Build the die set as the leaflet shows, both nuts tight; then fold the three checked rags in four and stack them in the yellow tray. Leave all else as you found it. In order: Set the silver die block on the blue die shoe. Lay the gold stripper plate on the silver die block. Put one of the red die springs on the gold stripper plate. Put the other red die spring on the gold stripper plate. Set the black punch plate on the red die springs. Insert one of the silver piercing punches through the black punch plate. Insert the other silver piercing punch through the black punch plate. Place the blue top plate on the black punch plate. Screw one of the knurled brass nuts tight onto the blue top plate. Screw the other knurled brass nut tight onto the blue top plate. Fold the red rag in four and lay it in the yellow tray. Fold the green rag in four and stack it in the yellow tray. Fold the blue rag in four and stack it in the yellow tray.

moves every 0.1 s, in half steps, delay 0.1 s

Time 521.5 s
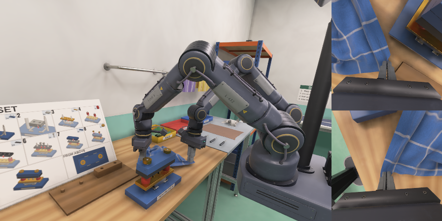C511 R538596433498600497430501572002e591481457 L484596416506600499483500401002e523488372

R503464514496514506500 L503462510498486490500
R503470514496512504500 L504468508498488492500
R505478510496510502500 L504478506500490494500
R504484506498506502500 L502484504500494496500
hold
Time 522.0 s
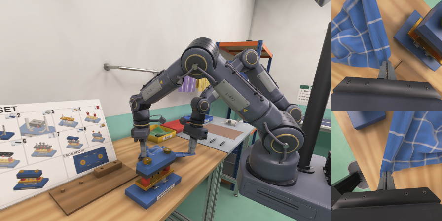C511 R539588436493600493439501579002e596475460 L485588418514599499494500400002e524487373

L502496500
hold
R504498500
hold
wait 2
R504488508498504502500 L504490502500492500500
